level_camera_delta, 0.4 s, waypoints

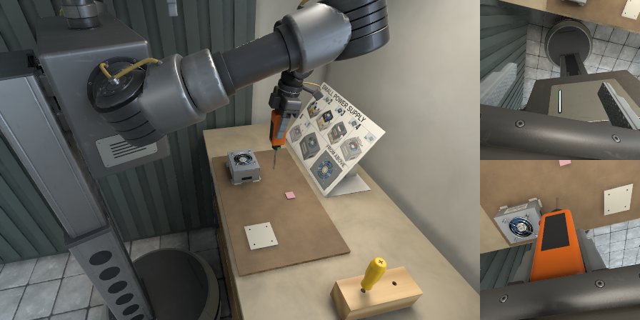R 117 425 689, -17 99 -4, 21 0 -98, 42. L -176 110 786, 0 100 0, 20 0 -98, 110. Base. Camera 703, 0 62 79, 100 -1 0

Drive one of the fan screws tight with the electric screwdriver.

R450499570500500500488 L500500500 B500500500
